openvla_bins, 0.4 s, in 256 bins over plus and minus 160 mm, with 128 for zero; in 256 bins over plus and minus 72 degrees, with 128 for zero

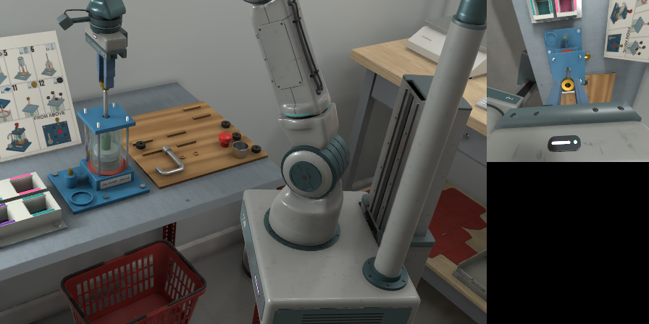R -307 -184 1350, -12 83 55, -57 -51 64, 23. Base. Camera 1750, 12 -83 -55

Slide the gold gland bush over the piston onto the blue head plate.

126 147 141 128 128 128 46 128 128 128
